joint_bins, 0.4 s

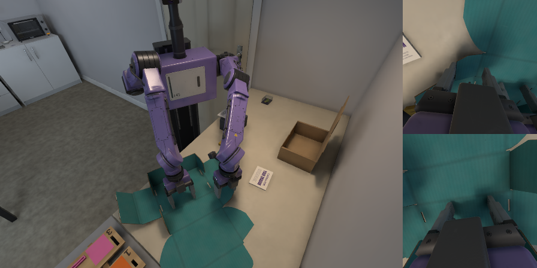R joints 131 -13 -2 95 33 -26 -14, 577 -185 18, 26 3 -96, 13 -99 0, 80. L joints 103 -15 32 37 -5 -81 62, 621 -17 47, 1 -5 -100, 12 -99 6, 63. Torso joints 689. Base. Camera 976 -212 725, -70 22 -68, 35 93 -6

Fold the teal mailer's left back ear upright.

128 128 128 127 128 127 128 218 123 115 131 101 137 106 137 140 128 128 128 128
